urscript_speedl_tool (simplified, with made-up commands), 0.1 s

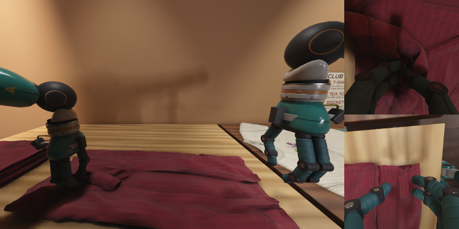R 241 172 216, 0 100 0, -1 0 -100, 33, tips 0 -25 146, 12 24 147, -12 24 147. L -269 260 271, 0 100 0, 0 0 100, 0, tips 0 7 147, 12 -8 148, -12 -8 148. Base. Head 0 14. Camera 288, 0 24 97, 100 0 0

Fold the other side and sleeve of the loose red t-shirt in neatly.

right: speedl(in_tool([0.000, 0.000, 0.000, 0.00, 0.00, 0.00]), a=5)
right: rq_move(189)
right: set_thumb([0.000, 0.000, 0.000])
right: set_index([0.000, 0.000, 0.000])
right: set_middle([0.000, 0.000, 0.000])
left: speedl(in_tool([0.000, 0.000, 0.000, 0.00, 0.00, 0.00]), a=5)
left: rq_move(255)
left: set_thumb([0.000, -0.027, -0.007])
left: set_index([0.000, -0.023, -0.005])
left: set_middle([0.000, 0.027, -0.006])
set_base([0.000, 0.000, 0.00])
set_head([0.00, 0.00])
